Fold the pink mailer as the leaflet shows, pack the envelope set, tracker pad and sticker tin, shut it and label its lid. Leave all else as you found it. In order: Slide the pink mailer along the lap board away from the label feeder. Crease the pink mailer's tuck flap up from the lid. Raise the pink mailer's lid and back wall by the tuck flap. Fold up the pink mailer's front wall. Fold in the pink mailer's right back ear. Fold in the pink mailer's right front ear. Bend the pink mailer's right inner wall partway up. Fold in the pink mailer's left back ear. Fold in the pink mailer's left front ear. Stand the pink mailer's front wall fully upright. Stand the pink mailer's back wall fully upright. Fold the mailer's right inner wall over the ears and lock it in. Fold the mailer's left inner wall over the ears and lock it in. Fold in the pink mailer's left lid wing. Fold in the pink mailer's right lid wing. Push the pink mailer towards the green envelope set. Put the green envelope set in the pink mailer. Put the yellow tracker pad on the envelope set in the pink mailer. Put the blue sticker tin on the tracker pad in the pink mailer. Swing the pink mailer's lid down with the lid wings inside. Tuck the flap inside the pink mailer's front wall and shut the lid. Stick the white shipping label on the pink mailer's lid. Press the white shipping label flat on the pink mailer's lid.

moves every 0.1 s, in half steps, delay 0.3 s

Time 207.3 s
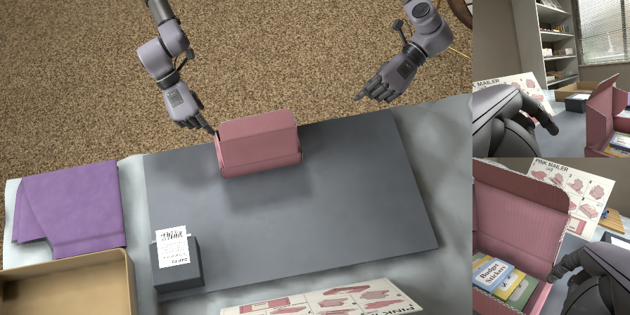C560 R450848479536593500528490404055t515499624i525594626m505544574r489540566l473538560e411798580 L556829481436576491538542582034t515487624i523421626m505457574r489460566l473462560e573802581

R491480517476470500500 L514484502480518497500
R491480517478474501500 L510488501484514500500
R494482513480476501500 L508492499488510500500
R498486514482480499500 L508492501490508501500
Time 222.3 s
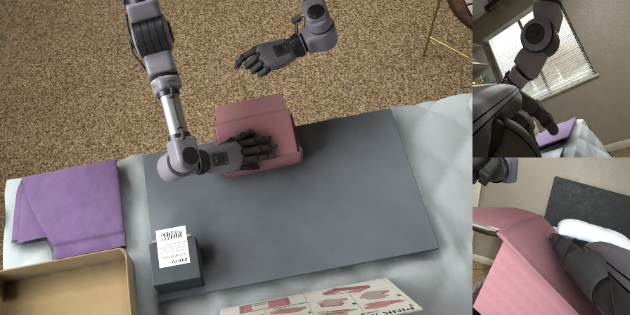C560 R473866461530586542594465503030t556604575i530644597m505654602r480644599l463590609e426788501 L481841514433574494566563541033t515486624i523421625m505457574r489460566l473462560e515801600

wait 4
L502500502
hold
hold
hold
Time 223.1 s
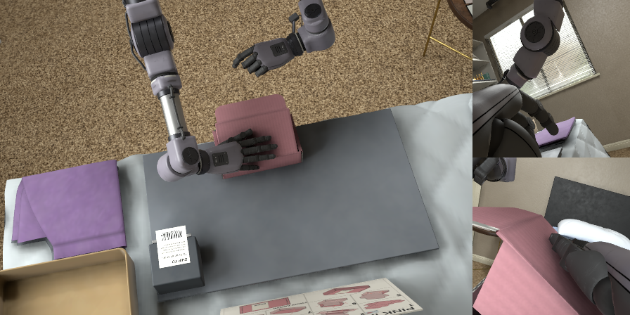C560 R473866461530586542594465503030t555604575i530644597m505654602r480644599l463590609e426788501 L479841515433574495566562543033t515486624i523421625m505457574r489460566l473462560e513800600

Lt504498501i500496500m500500501
Lt529483499i502480498m500501515r500501507l500500501
Lt550460486i504460491m500471545r500492533l501501513
Lt548440468i506447476m500418543r497450553l496478539
Lt518432456i505459475m500399513r492406531l487434537
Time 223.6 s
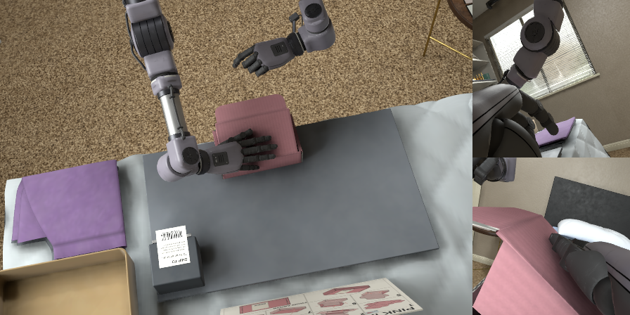C560 R473866461530586542594465503030t555604575i530644597m505654602r480644599l463590609e426788501 L480841515433574495566562543033t516486624i523420625m505457574r489460566l473462560e513800601

Lt487445463i502479483m500425485r491406495l483419511
Lt481470480i501492492m500468482l488442488
Lt490491494i500501500m500492494l495478486
Li498517511m500508505r500499499l499496496
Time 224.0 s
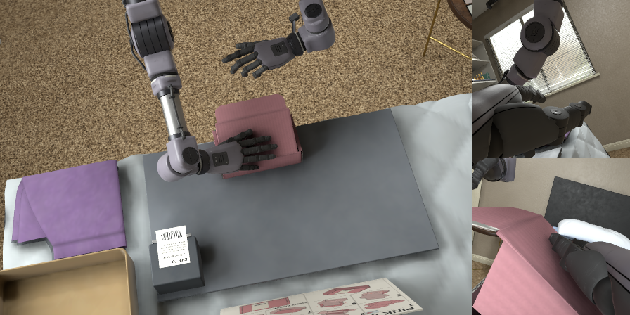C560 R473866461530586542594465503030t555604575i530644597m505654602r480644599l463590609e426788501 L480841515433574495566562543038t575427595i529365606m505383624r486412622l469440601e513800601

Lt504503502i496541514m500533513r502520513l502508505
Lt506505504i496545506m500551507r504542514l506527510
Lt506506504i497537496m500549497r505549506l509540504
Li498520495m500528494r503538496l508537495
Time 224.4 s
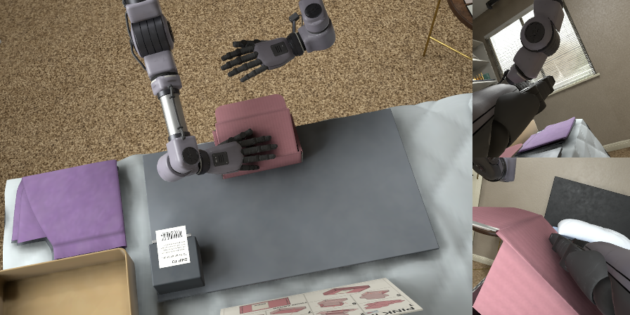C560 R473866461530586542594465503030t555604575i530644597m505654602r480644599l463590609e426788501 L480841515433574495566562543024t558398575i529364603m505354609r480357599l457382589e513800601

Lr502521495
Li500505497m500504498
Lr500506497l501503499
R500502502498500500500 L496508498m500502498l500501500
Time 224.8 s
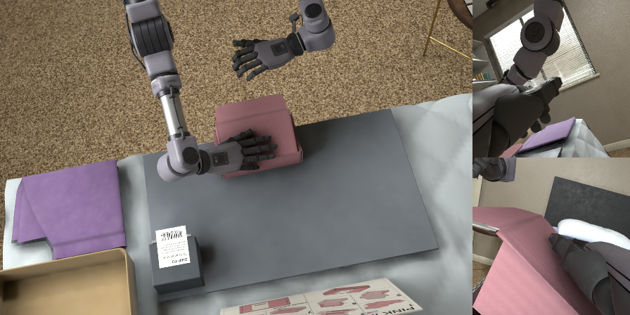C560 R473866461530586542594465503030t555604575i530644597m505654602r480644599l463590609e426788501 L480841515433574495566562543000t564404579i525414608m505412613r485410611l465423596e513800601

R500502502494500499500 L488518495
R500504502490498499500 L477534490
R500506504488498499500 L467548487
R500506502490500499500 L467556481
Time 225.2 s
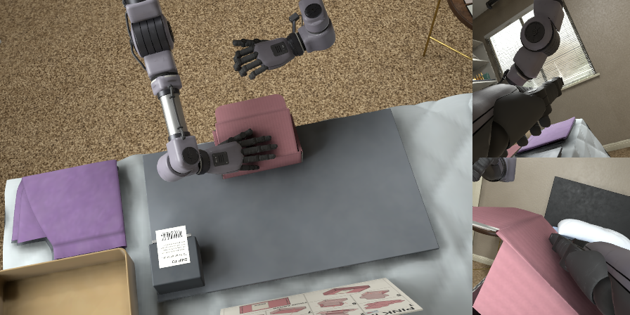C560 R473866461530586542594465503030t555604575i530644597m505654602r480644599l463590609e426788501 L479842515433574495566562543000t565405580i524419605m505415611r486421606l467432591e513800600

R500504502494500499500 L474556478500500500500
L486548477
L496536478
L502528480
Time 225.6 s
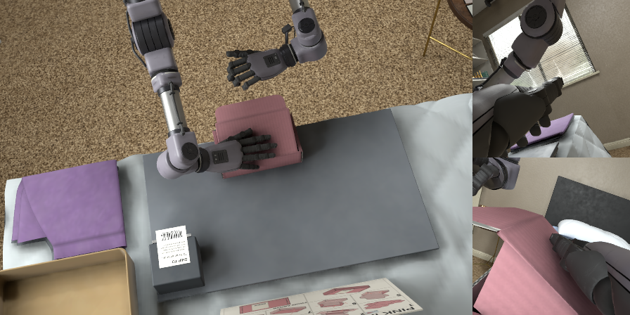C560 R473867461531588536593465506029t555604575i530644597m505654602r480644599l463590609e426791506 L473851512433574495566562543000t565405580i524419605m505416611r486422606l467431591e507801594

L503528482
R500502500502500500500 L505526482
R500500500504500500500 L506518474
R500496500506498502500t503499500l499505498 L507510468498498498500
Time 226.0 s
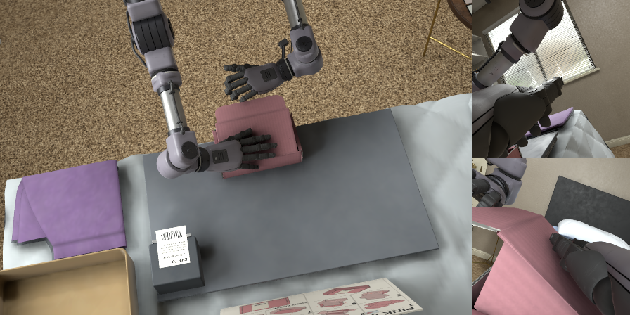C560 R473867461531588535593464506029t555604575i530644597m505654602r480644599l463590609e425791506 L472859507433574495566562543000t565405580i524419605m505416611r486422606l467432591e507803587

R500496504508498503500t502499500 L509504463494498498500
R500498504508498503500 L509502461486500497500l500499499
Rl499504498 L510504455478500496500
L510506453472498498500
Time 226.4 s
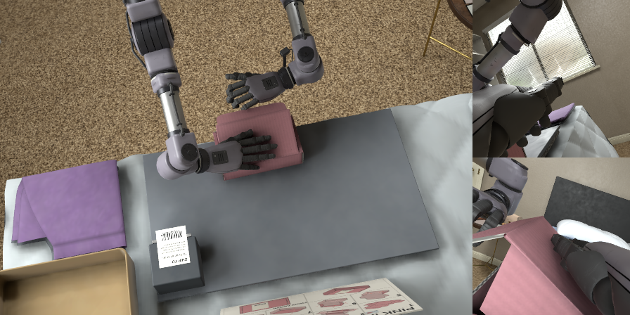C560 R473866461531587539593465505028t552605575i530644596m505654602r480644599l463591608e426789503 L472864502433574494566563542000t565405580i524419605m505416611r486422606l467433591e510805581

R499506506 L510508455470498499500l499497500
Rl500499500 L507508464476500500500
Rl500501500 L504504480488500499500
Rl499503499 Ll500498501
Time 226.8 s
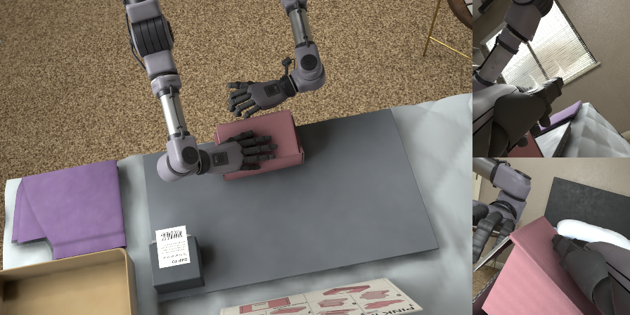C560 R473865461530585542594465503029t552605575i530644596m505654602r480644599l462593608e426788501 L474865495435574483567567533000t565405580i524419605m505416611r486422606l467433590e512805576

Rl499504498
Rl499504498
hold
R502506502494496499500
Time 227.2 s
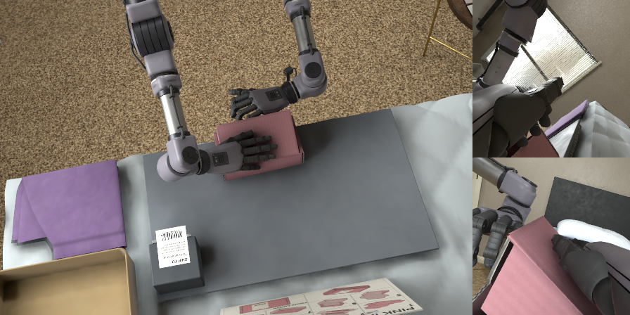C560 R473865461530586542594465503029t552605575i530644596m505654602r480644599l462593608e426788502 L475866490435572475567570526000t565405580i524419605m505416611r486422606l467432590e514805572

R506514497486492499500
R508518495480490496500 L500498502
R506520497480494496500t501499500l500498501 L500496504
R502520498478496496500 L499496510
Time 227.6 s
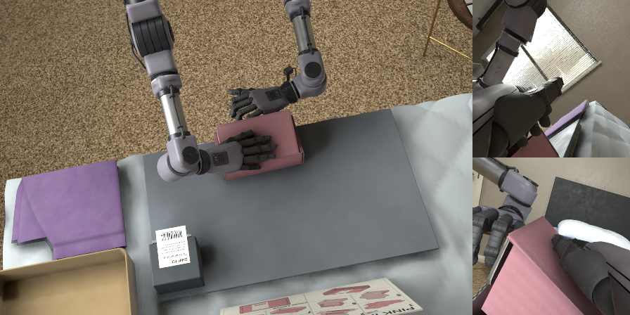C560 R473866460530586540593465505029t552605575i530644596m505654602r480644599l462594607e426788501 L475866490435572475567570526000t565405580i524419605m505416611r486422606l467431591e513805572

R500522498478498498500 L497494516
R500528500476500498500t501499501 L504494528502498498500
R498532504476500498500 L513492539502496494500l500501500
R502520498474500498500t501500500 L534486549503492490500
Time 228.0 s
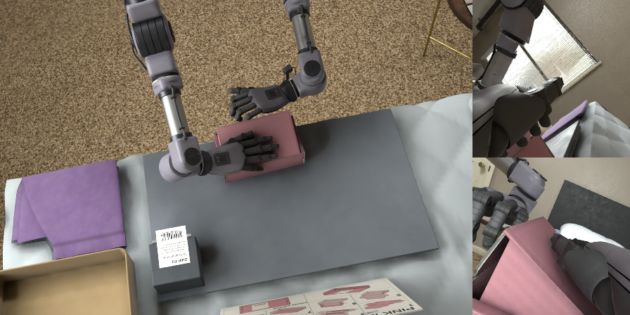C560 R475868458533590530591462513030t554604574i530644596m505654602r480644599l462592608e427787500 L475866491435572474567569526000t565405580i524419605m505416611r486422606l467430591e513805574

R502518498476500498500 L556480555505488486500
R502518500482500498500 L575476559506484480500
R500518500488498501500 L588474548508482479500
R500516502492498503500 L594474528508482479500
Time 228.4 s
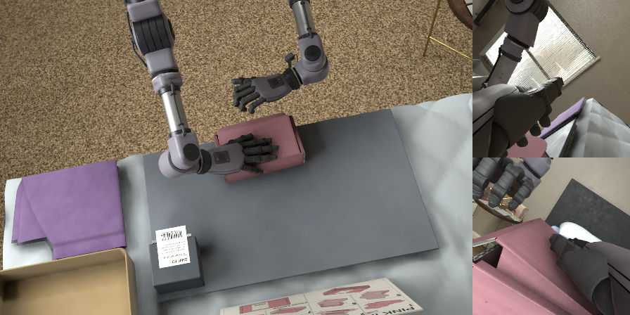C560 R475872457536592515590462519031t555603575i531645595m505655600r480645597l462592608e426791505 L479863499440575473569566530000t565405580i524419605m505416611r486422606l467431591e513805583

L601474516510482479500
R498500504 L602474505510482479500
R498476502 L599476492510484479500
R492448497498500504500 L589478487508486481500
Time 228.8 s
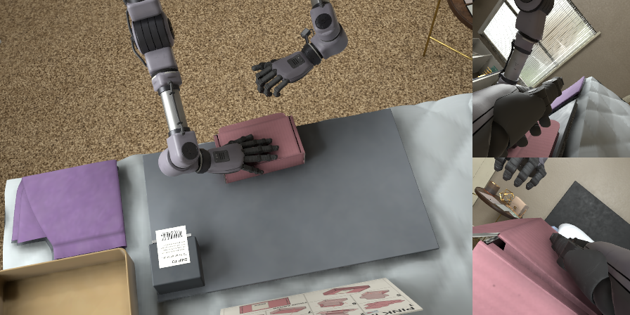C560 R475873456539592509589460522031t555604574i531646594m505655600r480646597l462592608e425792507 L499858507456585471574552542000t565405580i524419605m505416611r486422606l467431591e523800601

R485430493500504500500 L569484486507488487500
R466432493501510492500l500501500 L549488486505492490500
R448446496504516482500 L533492489503494492500
R458470498503512484500 L516498495
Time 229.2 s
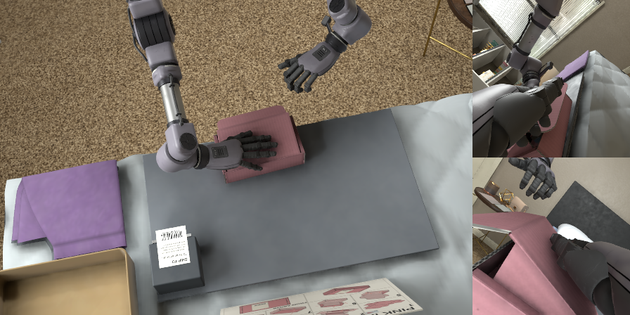C560 R474866456538592508590462522030t554604574i530644597m505654602r480644599l462592608e425795513 L519854506471592474575539554000t565405580i524419605m505416611r486422606l467431591e539796606

hold
R502496498500502498500 L502500498
hold
hold
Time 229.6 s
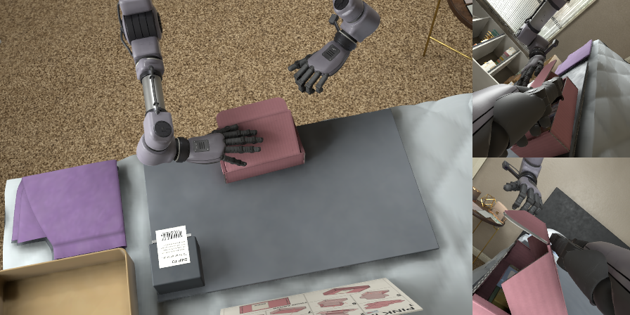C560 R466857455546589506588454514030t555604574i530644597m505654602r480644599l463592608e416800520 L525852505476594475574535557000t565405580i524419605m505416611r486422606l467431591e545794606

hold
hold
R494496499500502498500 L502500500
R486490499501506494500 L504500498502500500500
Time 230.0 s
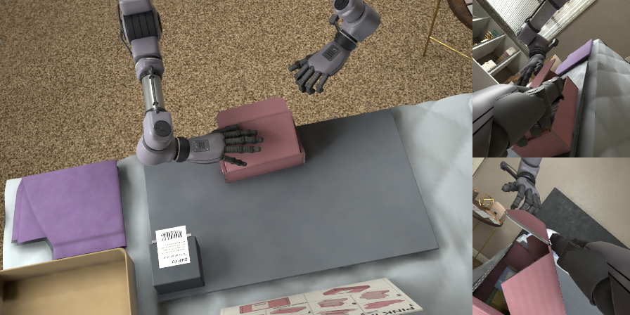C560 R467857455546589506588454513030t555604574i530644597m505654602r480644599l463592608e415800521 L525852505476594474574535557000t565405580i524419605m505416611r486422606l467431591e545794606

R464486497501514484500
R446482495502522476500
R434482496503526470500 L498500502
R440484495501524470500
R454488494500520476500
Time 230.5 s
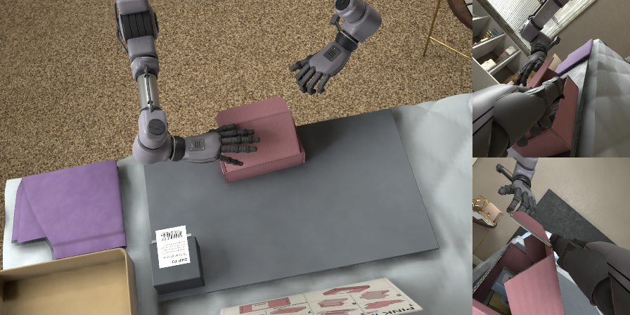C560 R464855454551586504586449509030t555604574i530644597m505654602r480644599l463592608e411801522 L526852504476594475574534557000t565405580i524419605m505416611r486422606l467431591e546794605

R466492495499516484500
R476494496499512488500
R482496497499508490500
R488498497499506494500
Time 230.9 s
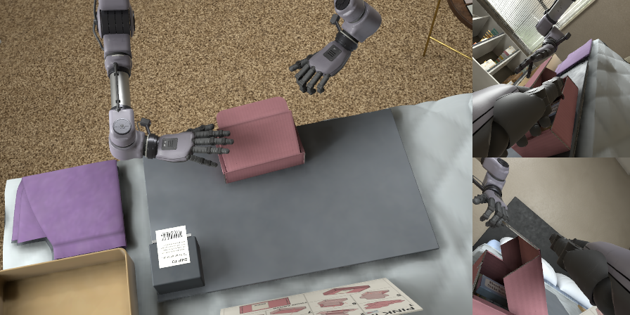C560 R452851453566575495574433494030t555604574i530644597m505654602r480644599l463592608e396801527 L525852505476594475574534557000t565405580i524419605m505416611r486422606l467431591e546794605

hold
hold
hold
R506498501506494504500 L490500505500502504500
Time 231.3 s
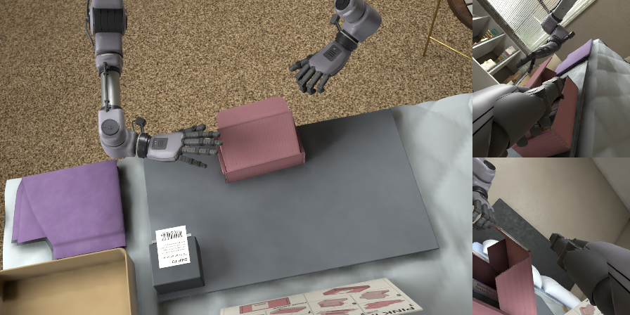C560 R449850452571570490569428490030t555604574i530644597m505654602r480644599l463592608e392801529 L525852504476594475574534557000t565405580i524419605m505416611r486422606l467431591e546794605

R510496501513488509500 L479500510499504506500
R516494499517484513500 L468498517501504510500
R518496500519480516500 L458496523501506516500
R520496500521480518500 L446496528502508520500
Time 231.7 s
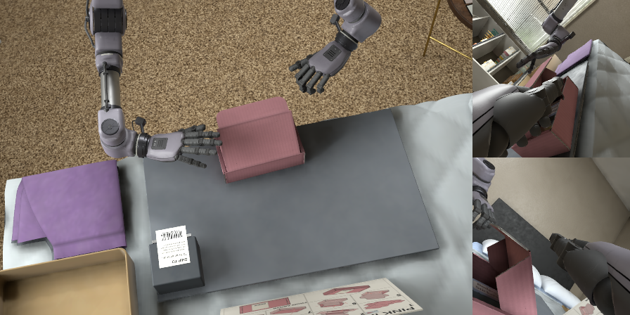C560 R449850452570571491570429490030t555604574i530644597m505654602r480644599l463592608e392801528 L525852505475594475574535557000t565405580i524419605m505416611r486422606l467431591e546794605

R522494498522480522500 L435498529504510522500
R524494498522480524500 L427498528504512522500
R528496496520480524500 L426496522504512522500
R534498497520480524500 L425496512504512522500
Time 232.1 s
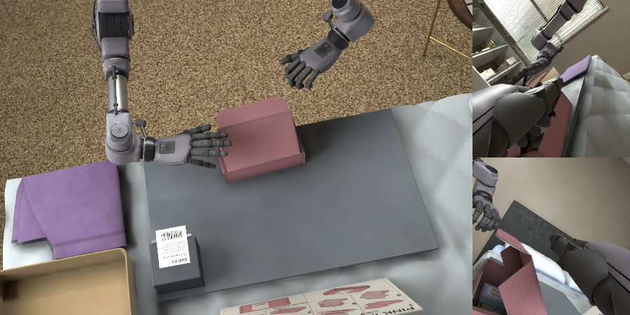C560 R452849453562578510578438490030t555604574i530644597m505654602r480644599l463592608e398800522 L516851510465591477573542554000t565405580i524419605m505416611r486422606l467431591e542794608

R538500497518482526500 L424498500504512522500
R548508500516484525500 L421500489504510520500
R558520505514486523500 L421504483507508517500
R565534513507490515500 L425506480505508514500
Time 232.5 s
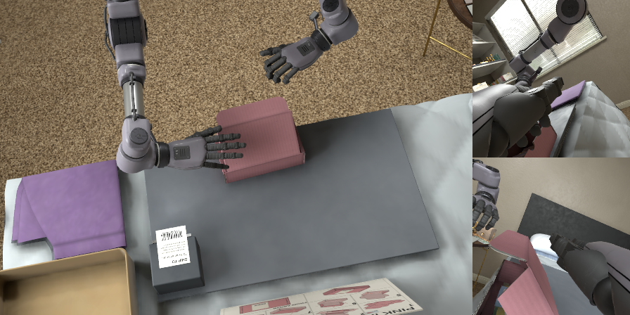C560 R458849453543584532590456495030t555604574i530644597m505654602r480644599l463592608e412796511 L497851514447583484569553549000t565405580i524419605m505416611r486422606l467431591e527798605

R565546519 L432510476503508512500
R548550524 L440510479503506510500
R526546520498500500500 L452508480
R511542515496500500500 L465506481502500504500
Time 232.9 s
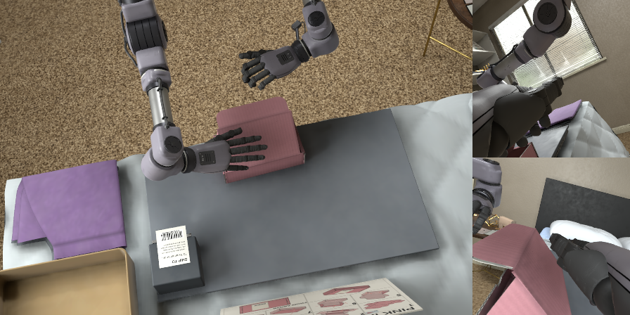C560 R468853455529586542595468500030t555604574i530644597m505654602r480644599l463592608e423792505 L483851511438578489566559547000t565405580i524419605m505416611r486422606l467431591e515801599

R505536512 L479506488
R501524508 L491504493
hold
hold
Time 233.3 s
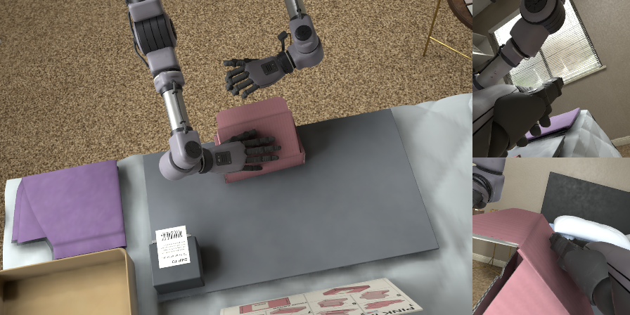C560 R475863459528587541595469501030t555604574i530644597m505654602r480644599l463592608e427789504 L472853507433574492564562546000t565405580i524419605m505416611r486422606l467431591e505802591

Rl500502499
Rl499503499
hold
R500500500l499504498 L502504496
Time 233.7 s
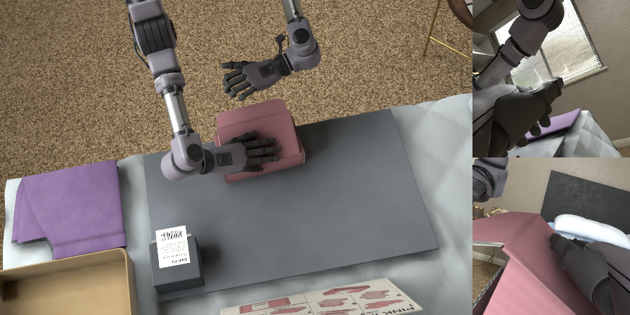C560 R475865460529587541595468501030t555603574i530644597m505654602r480644599l462592608e428789503 L471853506433574492563562546000t565405580i524419605m505416611r486422606l467431591e504802590

R502498500l500501500 L503510486
Rl500499501 L506514478
L503510486
R500500500
L500502502
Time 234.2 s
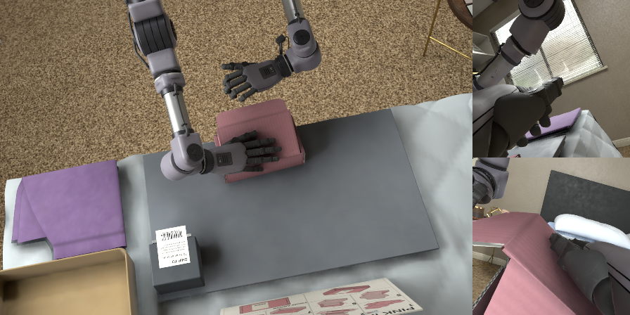C560 R475865460529587541595468501030t555604574i530644597m505654602r480644599l462594607e428789503 L471854505433574492563562546000t565405580i524419605m505416611r486422606l467431591e505802589

hold
L500500500
L500504496
L501510492
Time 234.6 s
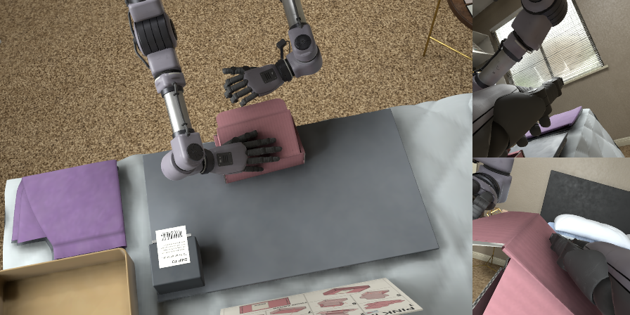C560 R476865460529587541595468501030t555604574i530644597m505654602r480644599l463592608e428789503 L471856503433574492563562546000t565405580i524419605m505416611r486422606l467431591e506803587

L503518486
L505524482
R500500502 L506528476496500498500
R500500502 L509526469490500495500
